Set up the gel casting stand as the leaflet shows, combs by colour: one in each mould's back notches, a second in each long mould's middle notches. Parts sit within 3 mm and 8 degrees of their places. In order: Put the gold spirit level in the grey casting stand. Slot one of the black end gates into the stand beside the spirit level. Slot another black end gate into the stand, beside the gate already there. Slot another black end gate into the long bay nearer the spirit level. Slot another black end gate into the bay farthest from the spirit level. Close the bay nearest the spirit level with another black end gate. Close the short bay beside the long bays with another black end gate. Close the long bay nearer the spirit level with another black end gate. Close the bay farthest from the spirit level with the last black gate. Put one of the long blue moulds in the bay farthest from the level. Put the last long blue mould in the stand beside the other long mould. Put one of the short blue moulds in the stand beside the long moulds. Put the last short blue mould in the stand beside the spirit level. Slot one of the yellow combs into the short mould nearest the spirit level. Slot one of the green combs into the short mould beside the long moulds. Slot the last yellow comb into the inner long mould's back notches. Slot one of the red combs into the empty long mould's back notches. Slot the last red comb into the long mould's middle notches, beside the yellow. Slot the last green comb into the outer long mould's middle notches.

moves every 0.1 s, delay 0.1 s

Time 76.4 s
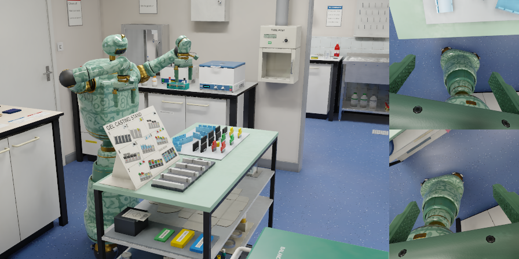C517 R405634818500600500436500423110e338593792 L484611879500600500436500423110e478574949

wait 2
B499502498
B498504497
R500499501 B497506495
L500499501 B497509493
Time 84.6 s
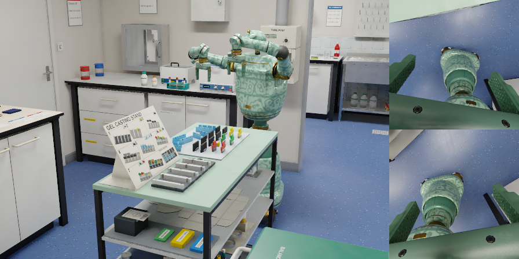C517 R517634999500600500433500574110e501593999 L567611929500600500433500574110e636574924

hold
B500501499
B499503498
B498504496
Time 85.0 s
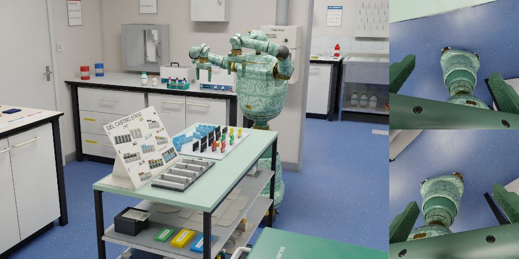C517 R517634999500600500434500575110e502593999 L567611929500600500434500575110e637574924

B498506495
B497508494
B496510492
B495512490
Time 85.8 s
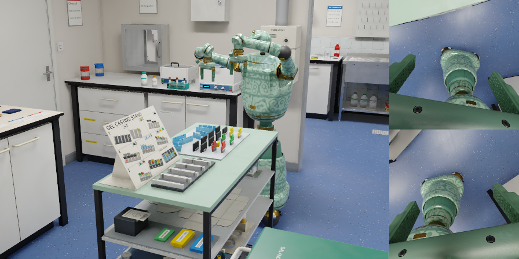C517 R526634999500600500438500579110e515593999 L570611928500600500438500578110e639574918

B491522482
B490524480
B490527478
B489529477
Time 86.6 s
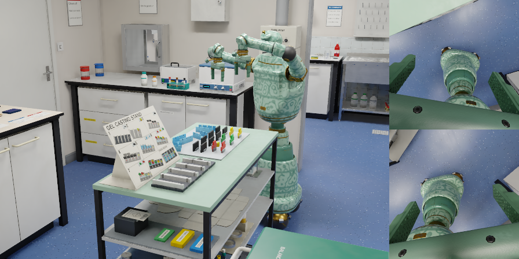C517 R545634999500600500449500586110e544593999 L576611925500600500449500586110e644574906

B486537470
B485538469
B485539468
B484542466
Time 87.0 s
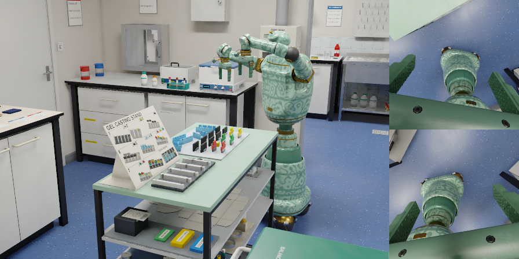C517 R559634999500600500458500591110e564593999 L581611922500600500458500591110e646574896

B484543465
B484544464
B484545463
B483547462
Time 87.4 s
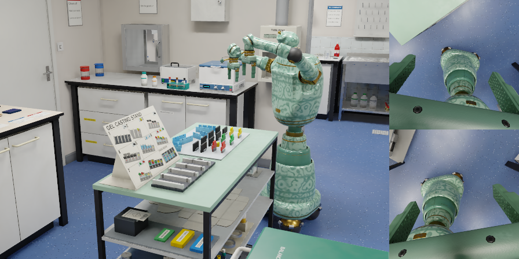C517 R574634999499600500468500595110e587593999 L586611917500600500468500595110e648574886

B482547461
B482548461
B482550460
B481552458
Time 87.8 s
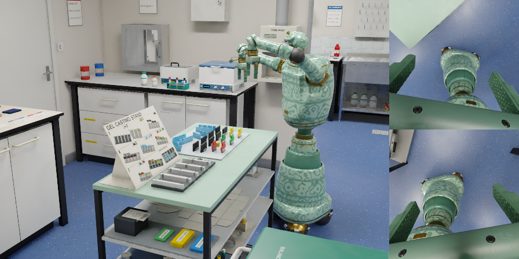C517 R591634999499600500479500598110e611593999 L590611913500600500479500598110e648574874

B481552458
B481552458
B481554456
B481554456
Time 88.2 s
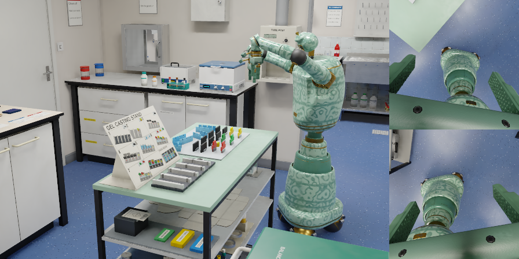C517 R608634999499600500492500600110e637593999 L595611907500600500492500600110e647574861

B480554455
B480554456
B480555455
B480556454
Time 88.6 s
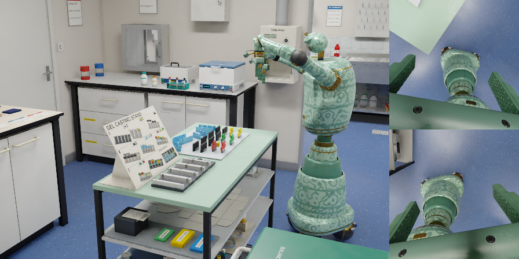C517 R624634997499600500505500600110e662593999 L598611900500600500505500600110e644574848

B480556454
B479557454
B479557454
B480556455
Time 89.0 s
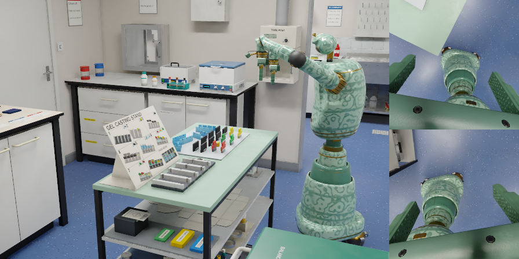C517 R640634985499600500519500598110e686593999 L601611893500600500519500598110e639574835

B480556455
B480556454
B480555455
B479556455
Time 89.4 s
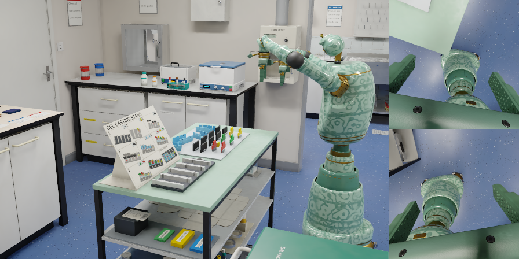C517 R654634972499600500532500595110e707593999 L602611886500600500532500595110e633574822

B480555455
B481554456
B480554456
B481553457
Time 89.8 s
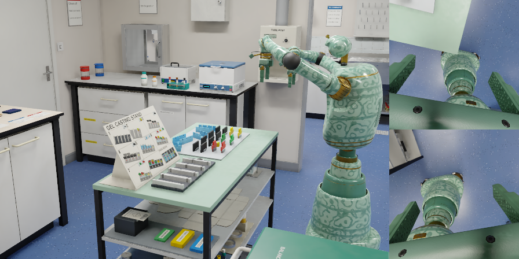C517 R666634956499600500544500590110e725593997 L603611878500600500544500590110e625574812

B481553457
B481552458
B481551459
B482549460
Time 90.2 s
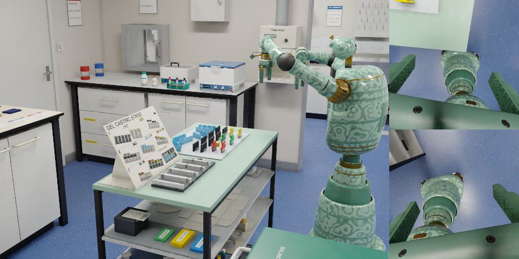C517 R675634941499600500555500583110e738593974 L603611870500600500555500584110e616574802

B482549460
B482548460
B483547462
B483546463
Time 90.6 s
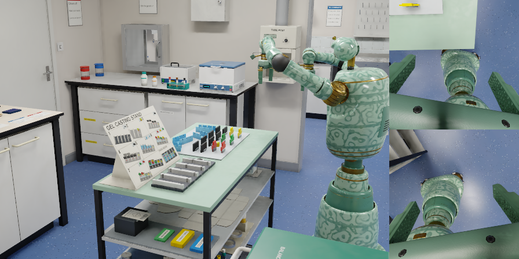C517 R682634925499600500565500576110e748593951 L602611864500600500564500576110e607574795

B483544464
B484543465
B485541466
B485540467
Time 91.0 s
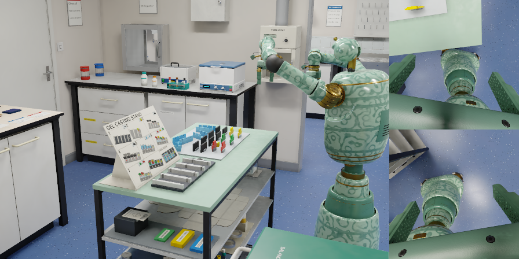C517 R686634911500600500572500569110e755593929 L600611858500600500572500569110e598574789

B486539469
B486537470
B486535471
B487534473
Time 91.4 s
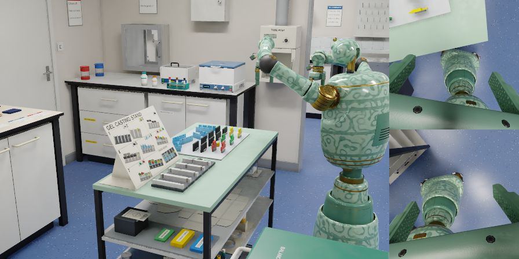C517 R688634898500600501578500562110e759593910 L598611854500600500578500562110e590574785

B488532474
B489530475
B489528477
B490526479
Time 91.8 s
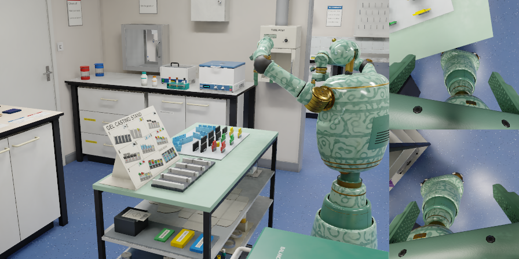C517 R690634887500600500583500556110e761593894 L596611850500600500583500556110e582574782

B491524480
B491523481
B492521483
B493519485
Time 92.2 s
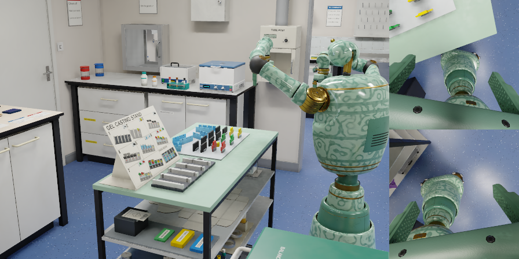C517 R690634879500600501586500551110e762593882 L595611847500600500586500552110e577574780

B493517486
B494515488
B495512490
B496510491
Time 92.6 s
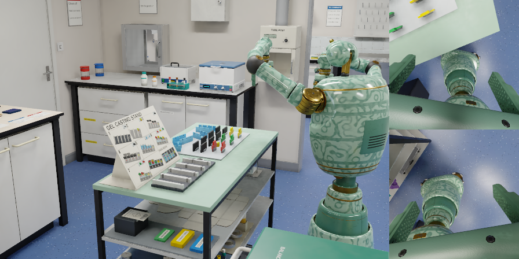C517 R690634874500600501588500548110e762593874 L594611845500600500587500548110e573574779

B497508493
B497507495
B498505497
hold
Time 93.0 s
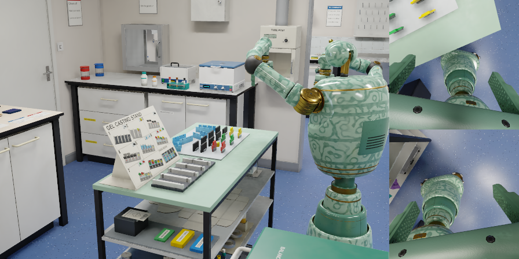C517 R690634871500600501588500547110e761593870 L593611844500600500588500547110e572574778

hold
hold
hold
hold
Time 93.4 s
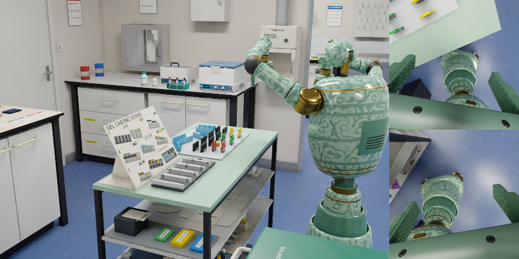C517 R690634872500600500588500547110e761593870 L593611845500600500588500547110e572574778

B500501500
B503509501
B507523503
B511537505
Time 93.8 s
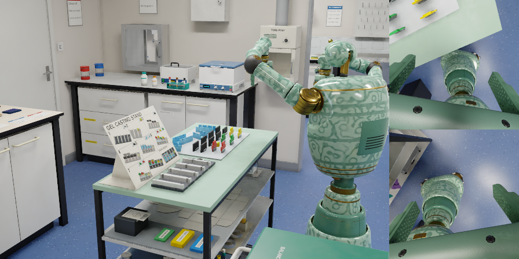C517 R686634871499600500588501547110e756593870 L590611844499600500588501547110e567574777

B515547506
B517553506
B516553506
B514547506
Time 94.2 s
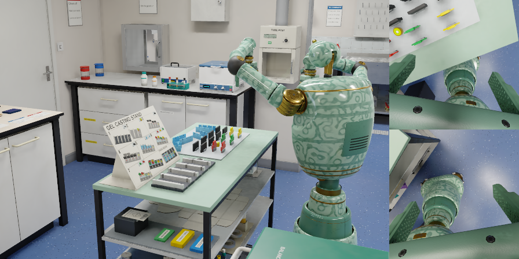C517 R660634866500600500587500549110e732593867 L564611837500600500587500549110e545574770

B511538505
B508525503
hold
hold
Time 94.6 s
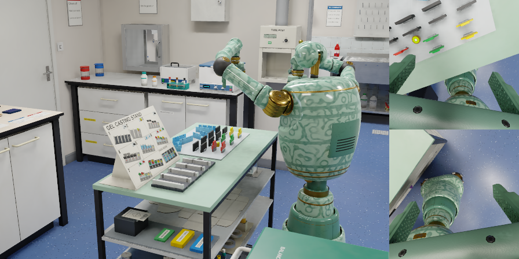C517 R647634864500600501587499550110e720593865 L551612834500600500587500550110e533574767

hold
hold
hold
hold
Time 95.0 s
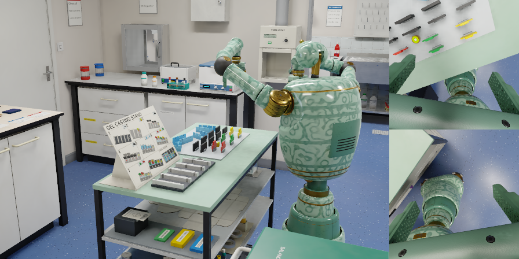C517 R648634864500600501587500550110e720593865 L552611834500600500587500550110e533574767

hold
hold
hold
hold
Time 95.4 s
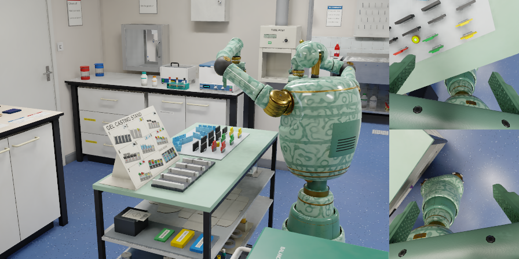C517 R648634864500600501587500550110e720593865 L553611834500600500587500550110e533574767

L497507496500494500460
L494515491500488500460
L490524486500486500460
L486530482500486500466
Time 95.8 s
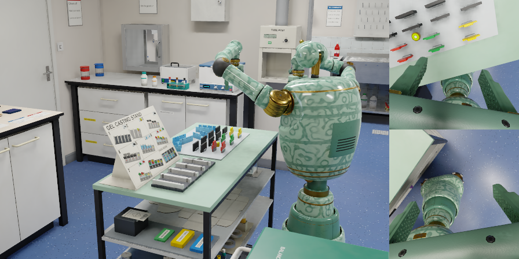C517 R648634864500600500587500550110e720593865 L550617831500600500579500561068e530577763

L484536479500486500500
L483539477500486500500
L483542476500486500500
L482541477500486500500
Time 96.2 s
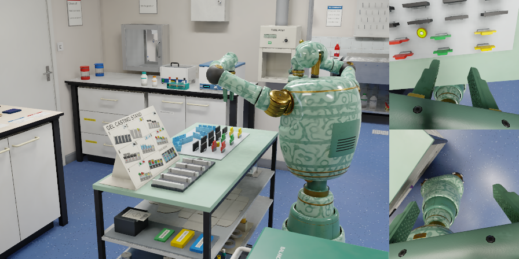C517 R648634864500600500587500550110e720593865 L543634821499600500564500577043e522585753

L482541477500486499500
L483541477500487499500
L484542478500487500500
L484543479500486500500
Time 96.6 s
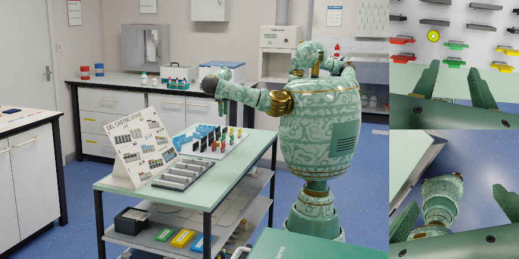C517 R648634864500600500587500550110e720593865 L535653812500600500547500588043e516595742

L485543480500486500500
L486543481500486500500
L489541485500486500500
L493535490500487500500
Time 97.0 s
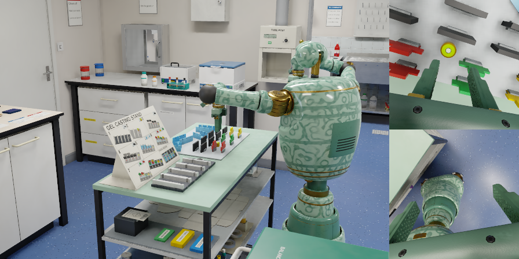C517 R648634864500600500587500550110e720593865 L529671804501600500528500596043e514604735

L496528494500489501500
L498520497500493501500
L500511499
L500503500501499500500
